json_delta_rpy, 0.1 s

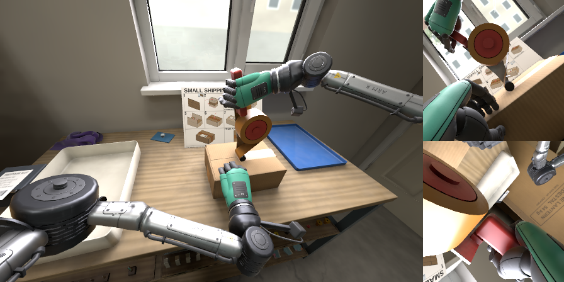R 595 -160 328, 91 38 -17, -41 82 -39, 0, tips 23 64 106, 22 68 126, 5 29 81, -9 28 73, -17 27 80. L 443 -166 101, 68 -11 -73, -72 11 -69, 28, tips 15 -26 124, 21 -68 125, 4 -69 125, -12 -68 122, -28 -70 109. Base. Head -12 26. Camera 174 -19 469, 78 -19 -59, -21 -98 4

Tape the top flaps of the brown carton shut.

{"right": {"position": {"x": -0.5, "y": 12.8, "z": -0.8}, "rotation": {"roll": -1.0, "pitch": 0.0, "yaw": 0.0}}, "left": {"grip": 0.26}}
